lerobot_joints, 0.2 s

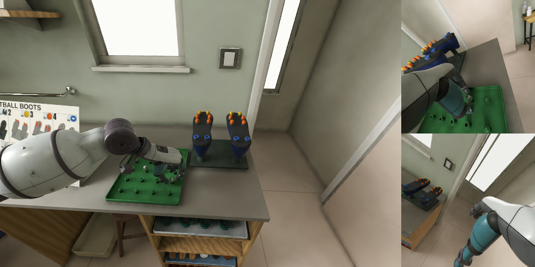R joints 106 82 -18 124 -84 109 -142, 469 -433 469, 0 0 -100, 100 0 0, 119, tips 21 -14 152, 30 130 154, 6 130 155. L joints 87 59 -61 123 77 -60 -5, 615 132 32, 1 -1 -100, -46 89 -1, 13, tips 21 -35 153, 23 -81 154, 9 -54 93. Torso joints 368. Base. Head 3 36. Camera 243 5 514, 81 4 -59, 5 -100 0
{"right_j1.pos": 105.5, "right_j2.pos": 82.3, "right_j3.pos": -17.6, "right_j4.pos": 124.0, "right_j5.pos": -84.4, "right_j6.pos": 109.4, "right_j7.pos": -141.6, "right_grip.pos": 100, "right_thumb_x.pos": 21.3, "right_thumb_y.pos": -13.6, "right_thumb_z.pos": 151.9, "right_index_x.pos": 29.9, "right_index_y.pos": 129.6, "right_index_z.pos": 153.6, "right_middle_x.pos": 5.7, "right_middle_y.pos": 130.3, "right_middle_z.pos": 154.5, "left_j1.pos": 86.8, "left_j2.pos": 58.6, "left_j3.pos": -61.4, "left_j4.pos": 122.6, "left_j5.pos": 77.0, "left_j6.pos": -59.8, "left_j7.pos": -5.0, "left_grip.pos": 11, "left_thumb_x.pos": 21.4, "left_thumb_y.pos": -34.7, "left_thumb_z.pos": 152.9, "left_index_x.pos": 23.3, "left_index_y.pos": -81.1, "left_index_z.pos": 154.5, "left_middle_x.pos": 8.6, "left_middle_y.pos": -54.2, "left_middle_z.pos": 92.9, "t1.pos": 368.4, "forward.pos": 0.0, "left.pos": 0.0, "turn_left.pos": 0.0, "pan.pos": 3.0, "tilt.pos": 36.0}

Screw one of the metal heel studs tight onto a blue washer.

{"right_j1.pos": 105.5, "right_j2.pos": 82.3, "right_j3.pos": -17.6, "right_j4.pos": 124.0, "right_j5.pos": -84.4, "right_j6.pos": 109.4, "right_j7.pos": -141.7, "right_grip.pos": 100, "right_thumb_x.pos": 21.2, "right_thumb_y.pos": -13.5, "right_thumb_z.pos": 151.9, "right_index_x.pos": 30.0, "right_index_y.pos": 129.5, "right_index_z.pos": 153.6, "right_middle_x.pos": 5.7, "right_middle_y.pos": 130.2, "right_middle_z.pos": 154.5, "left_j1.pos": 86.9, "left_j2.pos": 58.6, "left_j3.pos": -61.4, "left_j4.pos": 122.6, "left_j5.pos": 77.1, "left_j6.pos": -59.9, "left_j7.pos": -4.9, "left_grip.pos": 6, "left_thumb_x.pos": 21.4, "left_thumb_y.pos": -38.7, "left_thumb_z.pos": 152.9, "left_index_x.pos": 23.3, "left_index_y.pos": -78.1, "left_index_z.pos": 154.4, "left_middle_x.pos": 8.7, "left_middle_y.pos": -54.3, "left_middle_z.pos": 93.4, "t1.pos": 368.4, "forward.pos": 0.0, "left.pos": 0.0, "turn_left.pos": 0.0, "pan.pos": 3.0, "tilt.pos": 36.0}
